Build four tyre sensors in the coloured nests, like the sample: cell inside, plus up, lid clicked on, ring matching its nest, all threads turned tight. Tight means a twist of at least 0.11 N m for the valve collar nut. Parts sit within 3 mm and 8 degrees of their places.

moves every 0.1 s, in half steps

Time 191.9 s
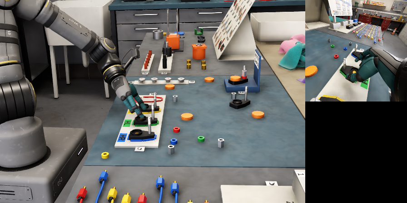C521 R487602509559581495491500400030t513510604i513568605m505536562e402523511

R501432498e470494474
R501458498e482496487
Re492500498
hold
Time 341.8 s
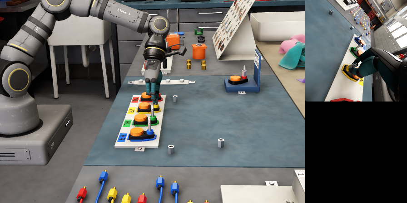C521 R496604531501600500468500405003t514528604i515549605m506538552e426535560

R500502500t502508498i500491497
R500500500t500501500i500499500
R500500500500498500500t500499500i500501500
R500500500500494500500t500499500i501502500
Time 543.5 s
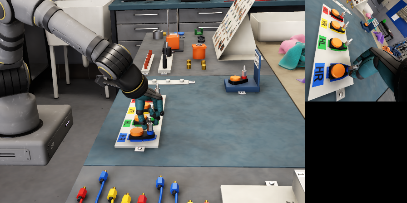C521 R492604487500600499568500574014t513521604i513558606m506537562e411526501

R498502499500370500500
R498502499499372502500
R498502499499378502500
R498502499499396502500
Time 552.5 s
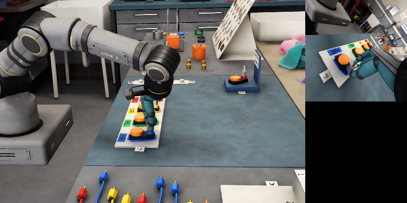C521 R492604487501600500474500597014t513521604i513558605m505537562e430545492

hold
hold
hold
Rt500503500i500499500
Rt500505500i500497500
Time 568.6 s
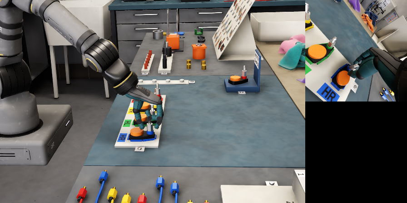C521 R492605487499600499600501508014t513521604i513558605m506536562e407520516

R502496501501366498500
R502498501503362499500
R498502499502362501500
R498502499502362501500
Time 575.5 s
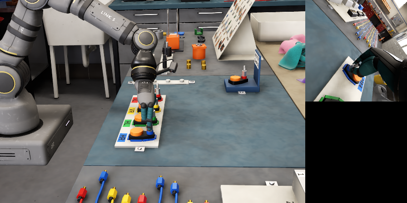C521 R492605487501600500490500400001t512530604i513550605m506538553e422524529

R500502500499522502500
R498502499499522502500
R498502499501522503500
R498502499501522503500
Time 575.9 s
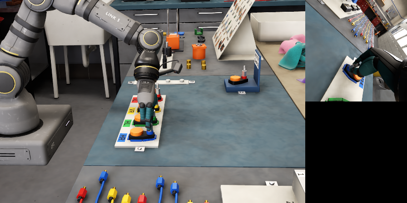C521 R492605487501600500478500403001t512530604i513550605m506538553e425526529

R501502498501522503500
R500502500499522502500
R498502499499522502500
R498502499499522502500
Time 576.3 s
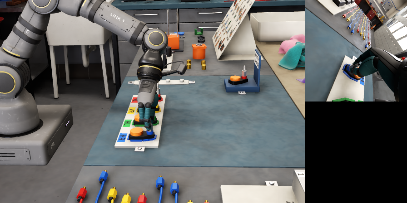C521 R492605487501600500465500406001t511530604i513550605m506538553e428527529

R498502499499522502500
R498502499501522503500
R498502499501522503500
R498502499501522503500t508528486
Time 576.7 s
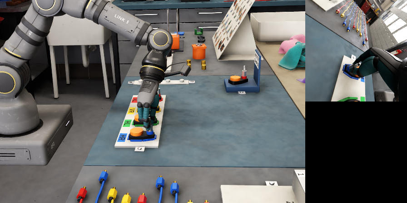C521 R492605487501600500453501412001t511530604i514550605m506538553e430529529

R500502500499522502500
R498502499499518502500
R498502499499514502500
R498502499501512503500
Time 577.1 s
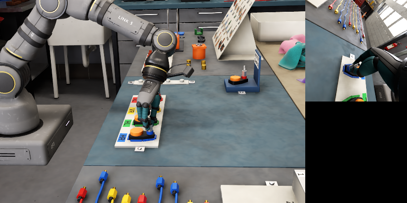C521 R492605486501600500444500417001t511530604i514550605m506538553e433531529

R498502499501512503500
R498502499501510503500
R497502501499510502500
R498502499499510502500
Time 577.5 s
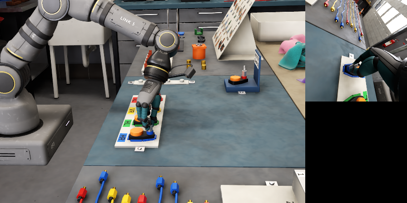C521 R492605486501600500438500421001t511530604i514550605m506538553e434532528

R500502500499510502500t509528486
R498502499501510503500
R497502501501512503500
R498502499501512503500
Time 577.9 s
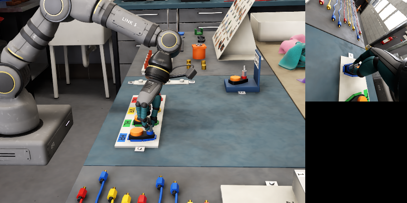C521 R492605486501600500434500425001t511530604i514550605m506538553e435533528

R498502499499512502500
R498502499499510502500
R499502502500510500500
R499502502502510501500t510528486
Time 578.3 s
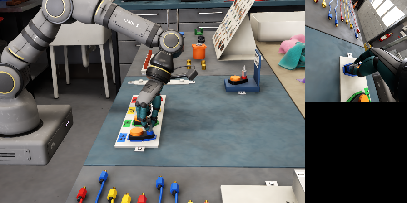C521 R492605486501600499429500429002t511530604i514550605m506538553e436534528

R497502501501510503500
R498502499501510503500
R500502500499510502500
R500502500499512502500
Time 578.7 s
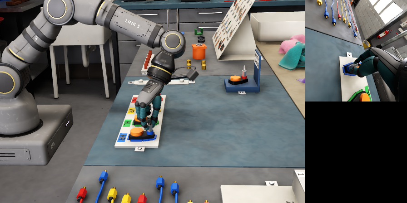C521 R492605486501600500425500434002t512529604i514550605m506538553e437535527

R499502502501512503500
R500502500501510503500
R497502501502510501500
R499502502500510500500
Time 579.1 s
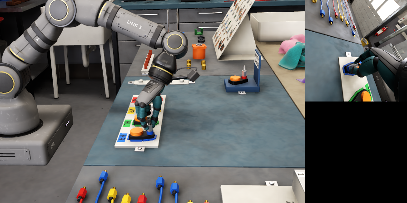C521 R492605486501600500421500439002t512529604i514550605m506538553e439536527

R499502502499512502500
R500502500501510503500
R499502502501510503500
R499502502501510503500t510529485
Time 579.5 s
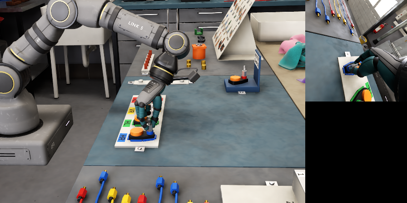C521 R492605486501600500417500444002t512529604i514550605m506538553e440537527

R499502502499510502500
R499502502501508503500
hold
R500502500502502501500
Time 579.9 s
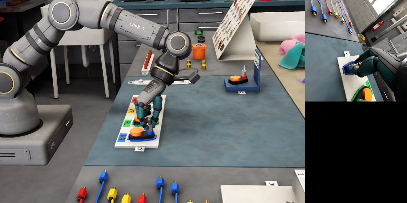C521 R492605487500600500415500448002t512529604i514550605m506538553e440538526

hold
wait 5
Rt507518493i502484493
Rt501503499i500497499
Rt500499500i500501500
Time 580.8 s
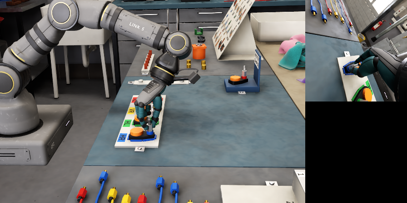C521 R492605486501600500415501448003t511529604i513550605m506538553e440538526

R499502502t501499500i501501500
Rt501499500i500502500
Rt501498500i500502500
Rt501493500i500506500m500499503
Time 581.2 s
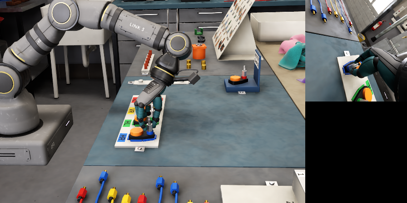C521 R492605487500600500415500448006t512526604i514553605m506538553e440539526

Ri500506500m500499506
Rt500496500i499504500m500499506
Rt500499500i499500500m499500505
Ri499499500m499500504
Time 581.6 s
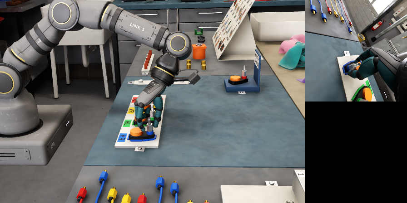C521 R492605487500600500415500448014t512521604i513558605m506536559e440539526

Rm500500502
Rm500500502
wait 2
Rt500495500i500505500
Rt500489500i500511500
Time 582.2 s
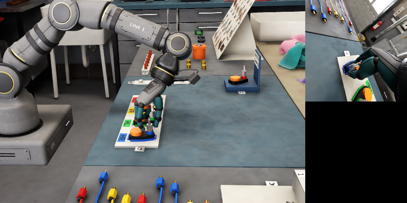C521 R492605487500600500415500448017t512519604i513560605m505536562e441539526

Rt500484500i500515500
Rt500486500i500513500
hold
hold
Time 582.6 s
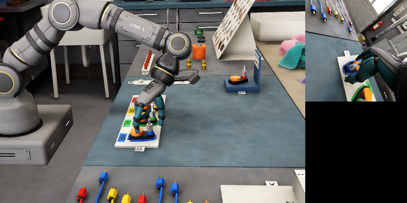C521 R492605487500600500415500448040t512503604i513575605m505536562e441539526

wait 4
R500498500
hold
hold
R499498497
R499492497
R499476497e493494492
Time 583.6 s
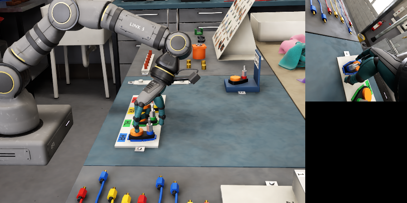C521 R492605487500600500415500448040t512503604i513575605m505536562e440538526

R500452500
R500424500
R500412500
R500418500
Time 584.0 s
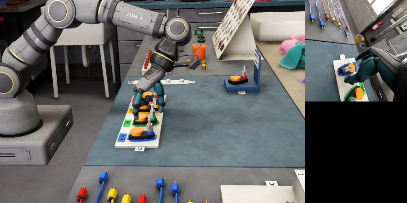C521 R492594487500600500415500448041t512503604i513575605m505536562e438536525

R498440499
R498466499
hold
R501496498
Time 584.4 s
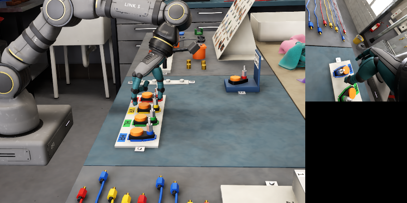C521 R491586487500600500415500448041t512503604i513575605m505536562e437536525

hold
hold
hold
hold
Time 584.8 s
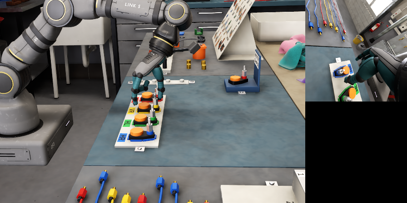C521 R492586487500600500415500448041t512503604i513575605m505536562e438536525

hold
hold
hold
hold
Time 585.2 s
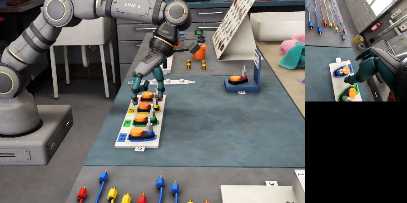C521 R492586487500600500415500448041t512503604i513575605m505536562e438536525

done
